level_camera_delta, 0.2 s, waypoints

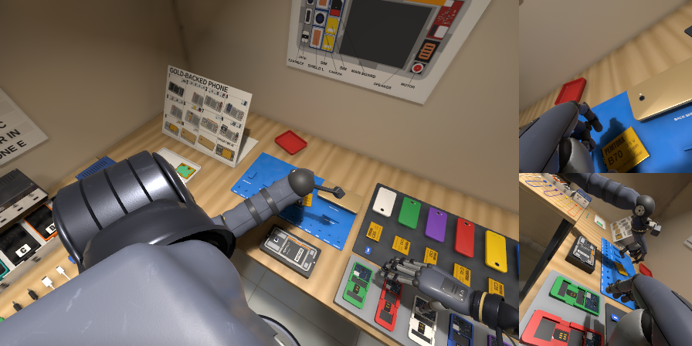R 361 627 128, -19 97 18, -70 -26 67, 96, tips 15 -12 123, 21 106 124, 4 106 125, -13 107 122, -28 104 102. L 152 657 444, 1 100 3, -31 3 -95, 35, tips 15 -12 111, 15 -81 112, 6 -44 74, -10 -40 66, -21 -39 60. Base. Head 51 51. Camera 716, 0 78 63, 100 0 0

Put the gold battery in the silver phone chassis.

R500500500500500500500t500500500 L500517508500494501501t501499500i500500500m500500500r500500500l499500499 B500500500 E499500
